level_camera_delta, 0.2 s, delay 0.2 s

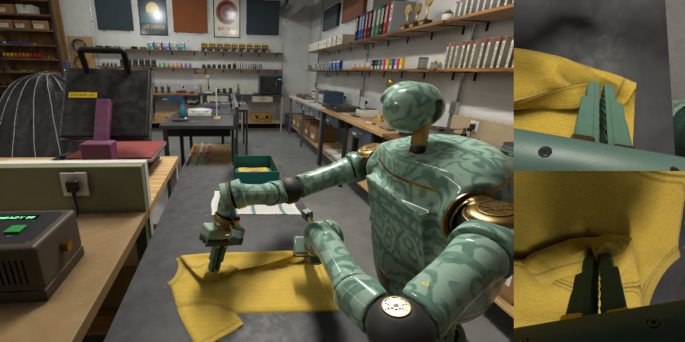R -108 510 685, -24 96 -14, -79 -28 -54, 5. L 163 516 760, -1 70 71, 100 0 1, 3. Base. Camera 1349, 1 32 95, 100 -2 0

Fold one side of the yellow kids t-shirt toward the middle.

R501503507501501499536 L499500510499500500540 B500500500
